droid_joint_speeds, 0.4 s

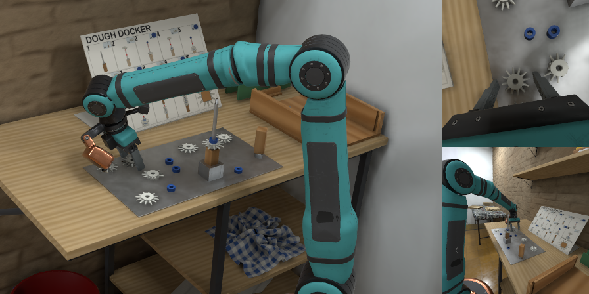R joints -35 5 109 -20 81 -50, 571 264 839, 0 -41 -91, -100 -1 0, 72. Camera -871 1191 1820, 67 -57 -48, -61 -79 8

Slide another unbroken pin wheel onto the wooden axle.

[0.00, 0.00, 0.00, 0.00, 0.00, 0.00, 0.58]
